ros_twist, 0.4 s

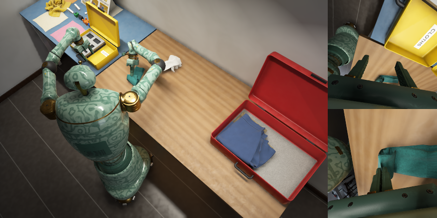R 499 -201 74, -53 21 -82, 76 -30 -57, 2. L 635 103 170, -15 -22 -96, 82 -57 0, 66. Base. Camera -707 -496 1533, 52 5 -86, -6 -99 -9

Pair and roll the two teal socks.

right_twist: {linear: {x: 0.033, y: -0.024, z: -0.021}, angular: {x: 0.06, y: 0.21, z: 0.11}}
right_gripper: {position: 0.001}
left_twist: {linear: {x: 0.000, y: 0.000, z: 0.000}, angular: {x: 0.00, y: 0.00, z: 0.00}}
left_gripper: {position: 0.066}
cmd_vel: {linear: {x: 0.000, y: 0.000}, angular: {z: 0.000}}
